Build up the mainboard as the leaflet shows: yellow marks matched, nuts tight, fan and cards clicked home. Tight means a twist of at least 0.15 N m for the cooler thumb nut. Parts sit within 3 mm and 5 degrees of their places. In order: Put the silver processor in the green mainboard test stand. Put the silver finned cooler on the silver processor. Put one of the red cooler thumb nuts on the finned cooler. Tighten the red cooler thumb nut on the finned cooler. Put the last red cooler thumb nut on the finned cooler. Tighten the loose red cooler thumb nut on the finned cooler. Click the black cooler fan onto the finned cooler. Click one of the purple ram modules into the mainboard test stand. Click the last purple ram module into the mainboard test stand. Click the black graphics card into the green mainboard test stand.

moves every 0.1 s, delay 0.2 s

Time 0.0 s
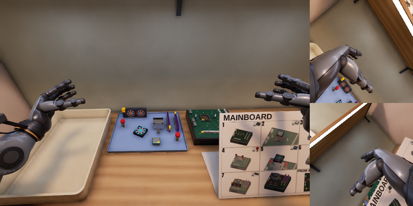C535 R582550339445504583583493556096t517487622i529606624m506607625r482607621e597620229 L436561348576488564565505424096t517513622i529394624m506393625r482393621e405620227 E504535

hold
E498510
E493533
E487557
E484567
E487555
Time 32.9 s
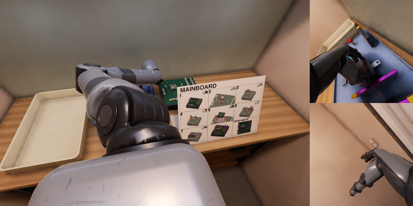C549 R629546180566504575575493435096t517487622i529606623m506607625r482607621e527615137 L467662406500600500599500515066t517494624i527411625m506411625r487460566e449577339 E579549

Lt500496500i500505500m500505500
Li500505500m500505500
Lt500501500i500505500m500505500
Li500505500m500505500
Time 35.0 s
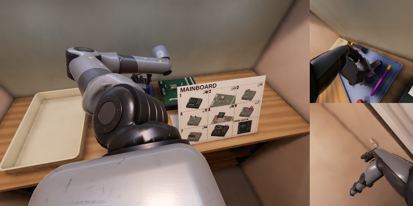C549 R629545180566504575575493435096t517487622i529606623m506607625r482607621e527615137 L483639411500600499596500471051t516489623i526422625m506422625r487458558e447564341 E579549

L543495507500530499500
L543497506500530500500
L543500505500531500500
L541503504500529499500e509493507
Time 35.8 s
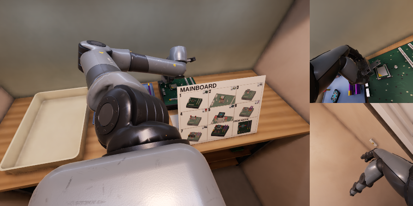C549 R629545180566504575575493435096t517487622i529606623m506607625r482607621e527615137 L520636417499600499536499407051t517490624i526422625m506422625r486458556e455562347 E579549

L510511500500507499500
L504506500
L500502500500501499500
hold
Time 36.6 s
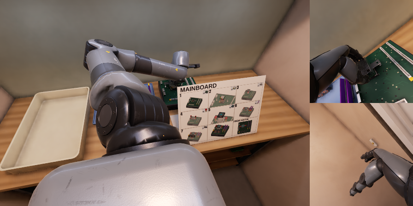C549 R629545180566504575575493435096t517487622i529606623m506607625r482607621e527615137 L529641418500600499515499401051t517490624i526422625m506422625r486458556e458563348 E579549

L501504500
hold
L501500500
L501500500
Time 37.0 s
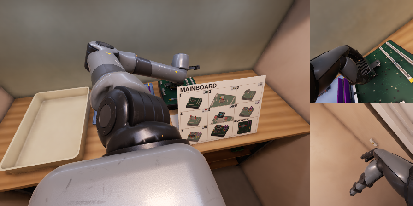C549 R629545180566504575575493435096t517487622i529606624m506607625r482607621e527615137 L529643418501600501516500401051t517490624i526422625m506422625r486458556e458564348 E579549

L500500501
L499499501
L498499500
L498500499
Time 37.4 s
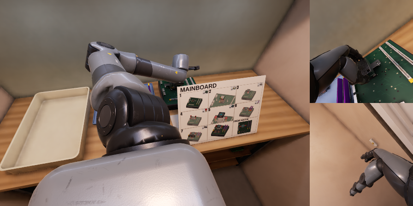C549 R629545180566504575575493435096t517487622i529606623m506607625r482607621e527615137 L529644418501600501516500401051t517490624i526422625m506422625r486458556e459565348 E579549

L498500498
L499500498
L500500498
R500500500
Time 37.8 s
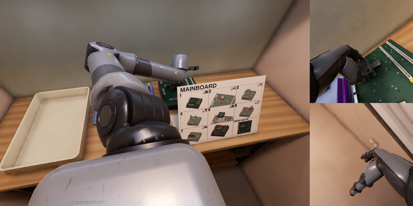C549 R629545180566504575575493435096t517487622i529606623m506607625r482607621e527615137 L529644418501600501516500401051t517490624i526422625m506422625r486458556e458565348 E579549

L501499499
L501499500
L501500501
R500500498 L501501501
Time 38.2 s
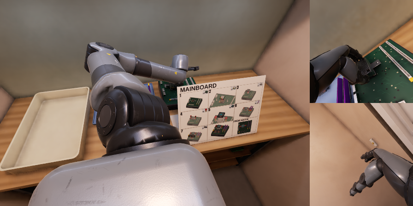C549 R629545180566504575575493435096t517487622i529606623m506607625r482607621e527615137 L529644417501600501516500401051t517490624i526422625m506422625r486458556e458565348 E579549

L500503500
L499504499
L499504500
L500503500t503482498r500499500
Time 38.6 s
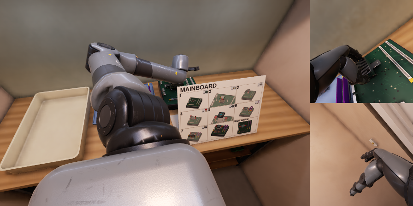C549 R629545179566504575575493435096t517487622i529606624m506607625r482607621e527615137 L529646418501600500516500401051t517490624i526422625m506422625r486458556e459566348 E579549

hold
L500500499
hold
hold
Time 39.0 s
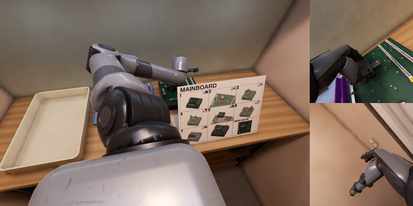C549 R629545179566504575575493435096t517487622i529606623m506607625r482607621e527615137 L529647418501600501516500401051t518489624i526422625m506422625r486457556e459566348 E579549

hold
L500499500500499500500t501487499i499507499m500506499
L500499500500498500500t500496500i500502500m500502500
L500499500500500500500t500501500i500499500m500499500
L500498500500502500500i500499500m500499500
L499492499t501501500i500498500m500498500
L499484499t500502500i500498500m500498500e496488500
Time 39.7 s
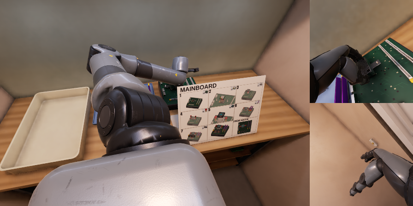C549 R629545179566504575575493435096t517487622i529606624m506607625r482607621e527615137 L529647418501600501517500401054t517491624i526421625m506421625r486457556e459566348 E579549

L497474500t500505500i501493500m500493500r500501502
L495467500t499506500i501491500m500491500r500501505
L487461501500498500500t499503500r500501505e482505489
L478458502500496500500t499500500r500501505e477521482
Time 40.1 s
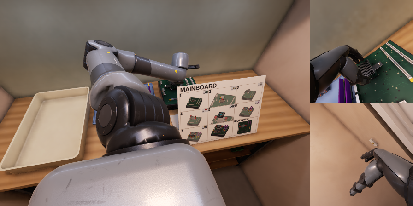C549 R629545179566504575575493435096t517487622i529606623m506607625r482607621e527615137 L528640418501600501516500401059t518493624i527418625m506418625r486457557e457562348 E579549

R499499501 L464460502499495500500r500501505e476528477
L454464502499494500500r500501504e477529474
L448471500500493501500r500501503e481530473
L445478498500492501500t500499500i500501500m500503500e482524473
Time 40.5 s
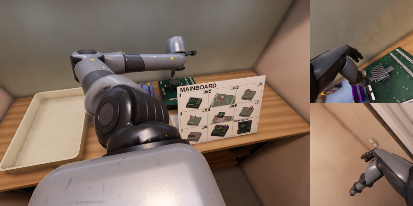C549 R629545180566504575575493435096t517487622i529606623m506607625r482607621e527615137 L519623418502600501520500402069t517496624i527411625m506411625r487459564e448569341 E579549

R500500499 L444483497499492501500t500493500i499507500m500508500e485522473
L442487495499492501500t500490500i499510500m500512500e489523473
L441492493500492501500t500490500i499510500m500512500e489520472
L441496492500491501500t500490500i499510500m500506500e491519472
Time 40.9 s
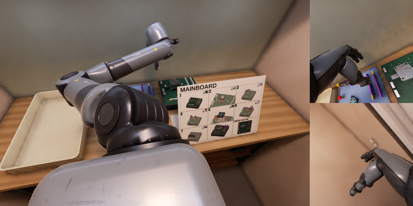C549 R629545180566504575575493435096t517487622i529606624m506607625r482607621e527615137 L495612418502600501531500405064t517494624i527413625m506414625r487460566e440580328 E579549

L441498489499491501500t500492500i500505500m500505500e493517472
L442500487499492500500t500498500i500504500e492512472
L442503486500492500500i500502499e496515472
L443506484500492501500t500496499i500504499m500503499r500500499e496513472
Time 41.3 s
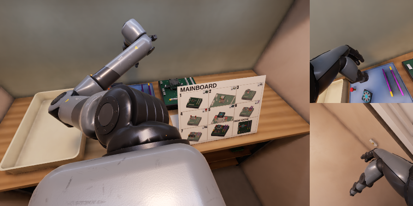C549 R629545180566504575575493435096t517487622i529606623m506607625r482607621e527615137 L466609413501600500544500410038t517481624i526425625m506426625r487460566e435589312 E579549

L444509482499492501500t500498500i500501500m500500499r500500501e501515473
L445512481499492501500m500499500e502515474
L451516481500492500500i500499500r500500501
L456518482500493501500
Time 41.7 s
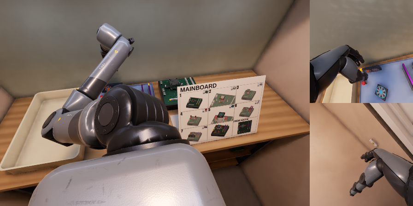C549 R629545180566504575575493435096t517487622i529606624m506607625r482607621e527615137 L444611407501600500553500415034t517479624i526428624m506428624r487460566e434594303 E579549

L465520484499495501500
L475521488500496500500
L486518493500497500500
L495514497
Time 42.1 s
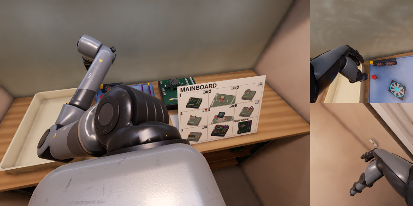C549 R629545180566504575575493435096t517487622i529606623m506607625r482607621e527615137 L425619399501600499561499421036t517480624i526427624m506427625r487460567e434597293 E579549

L499508500
L500503500
hold
hold
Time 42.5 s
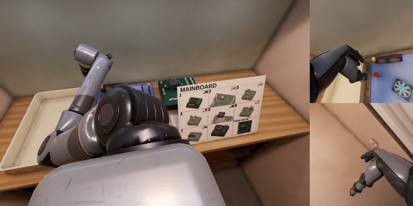C549 R629545180566504575575493435096t517487622i529606624m506607625r482607621e527615137 L421625397501600499564499423036t517480624i526427624m506427625r487460567e435599290 E579549

R500501500 L500500500
R500504500e499504500 L500504500e499503500
R500511500e500511500 L500512500e499510500
R500519500e500518500 L500519500e500518500
R501525500e497522501 L500524500e501522499
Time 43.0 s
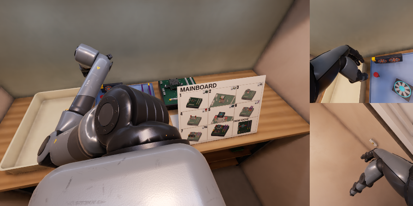C549 R629545180566504575575493435096t517487622i529606623m506607625r482607621e527615137 L421625397501600500564499423036t517480624i526427624m506427625r487460567e435599290 E579549

R501525500e496522501 L500525500e501522499
R500523500e497521500 L500524500e501521499
R499520500e500520500 L500520500e500521500
R500519500e501520500 L500519500e500520500
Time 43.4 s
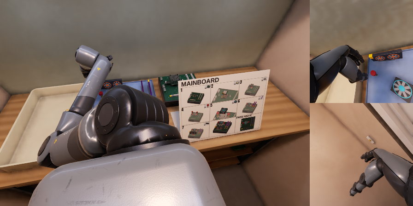C549 R629547180566504575575493435096t517487622i529606623m506607625r482607621e525615137 L421627397501600499564499423036t517480624i526427624m506427625r487460567e435599289 E579549

R500520500e500520500 L500519500e500520500
R500520500e500520500 L500520500e500520500
R500517500e503519499 L500517500e499519500
R500510500e507516498 L500511500e498515501
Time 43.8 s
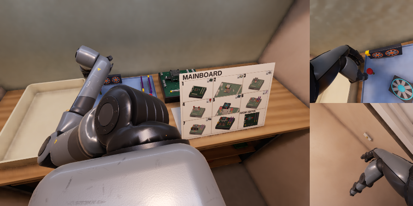C549 R629547180566504575575493435096t517487622i529606623m506607625r482607621e525615138 L421627397501600499564499423036t517480624i526427624m506427625r487460567e435599289 E579549

hold
hold
hold
L500501500
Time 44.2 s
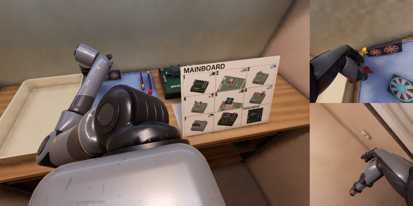C549 R629545180566504575575493435096t517487622i529606623m506607625r482607621e527614137 L421625397501600500564499423036t517480624i526427624m506427625r487460567e435599290 E579549

hold
L500501500
L500504501
L500508502501501501500
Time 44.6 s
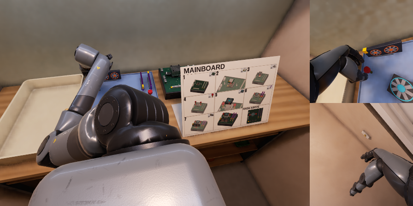C549 R629545180566504575575493435096t517487622i529606623m506607625r482607621e527615137 L421625397501600499564499423036t517480624i526427624m506427625r487460567e435599290 E579549

L500512502
L500513501t500498500i500501500m500502500
L500512501
L500510500
